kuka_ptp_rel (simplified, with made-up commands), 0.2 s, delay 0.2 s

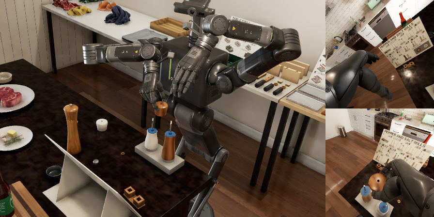R joints 93 20 -72 128 65 -79 104, 310 99 297, -14 48 -87, 96 27 -1, 33, tips 14 14 124, 15 78 125, 7 45 63, -10 42 56, -22 42 51. L joints -4 136 36 100 121 -72 35, 398 279 490, 0 0 -100, -100 0 0, 96, tips 15 12 123, 21 -106 124, 4 -106 125, -13 -107 122, -28 -104 102. Torso joints 381. Base. Camera 1270 932 1056, -65 -56 -52, -68 73 7

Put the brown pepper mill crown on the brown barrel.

R: PTP_REL {A1 -0.03, A2 -0.10, A3 -0.05, A4 -0.06, A5 -0.07, A6 -0.01, A7 0.01}
R: GRIP(17.7)
L: PTP_REL {A1 0.00, A2 -0.06, A3 -0.03, A4 -0.02, A5 -0.02, A6 0.00, A7 -0.05}
